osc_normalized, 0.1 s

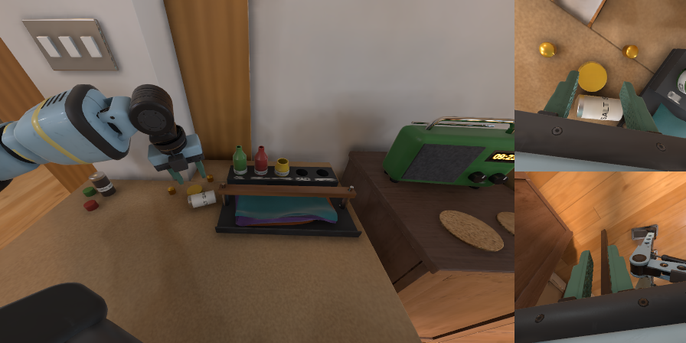R 268 -429 62, 1 0 -100, -100 -1 -1, 20. L 526 343 67, 25 6 -97, 63 -76 12, 52. Base. Head 22 38. Camera 249 32 375, 73 29 -62, 37 -93 0

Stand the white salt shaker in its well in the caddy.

[0.000, 0.000, 0.000, 0.000, 0.000, 0.000, 0.64, -0.018, -0.016, 0.019, -0.079, 0.015, 0.088, 0.06, 0.000, 0.000, 0.000, 0.000, 0.000]
